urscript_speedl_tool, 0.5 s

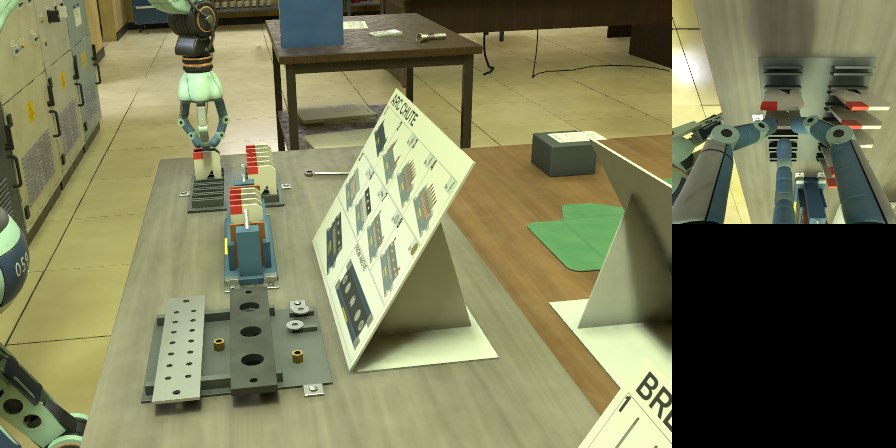R -285 429 1555, 1 100 0, 92 -1 -38, 19, tips 0 -17 146, 15 8 146, -15 9 146. Base. Camera 530, -1 37 93, 100 3 0

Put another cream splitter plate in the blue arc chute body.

speedl(in_tool([0.000, -0.002, 0.045, 0.00, 0.00, 0.00]), a=5)
rq_move(236)
set_thumb([0.000, 0.008, 0.000])
set_index([-0.009, -0.004, 0.000])
set_middle([0.006, -0.004, 0.000])
set_base([0.000, 0.000, 0.000])
